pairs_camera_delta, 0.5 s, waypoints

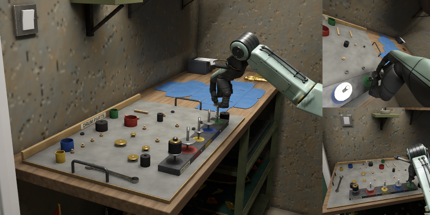R 202 -5 1386, -1 95 31, -24 -31 92, 15, tips 23 32 129, 23 79 131, 8 54 75, -14 52 67. Base. Camera 514, 1 -95 -31

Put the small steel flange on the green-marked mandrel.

position x=-1 y=+34 z=+11 rotation rx=+0.0 ry=+0.0 rz=+0.1 grip=-15 thumb thumb_x=-1 thumb_y=+3 thumb_z=-2 index index_x=+1 index_y=-6 index_z=-3 middle middle_x=+0 middle_y=+0 middle_z=+0 ring ring_x=+0 ring_y=+0 ring_z=+0 | base forward=+0 left=+0 turn_left=+0.0
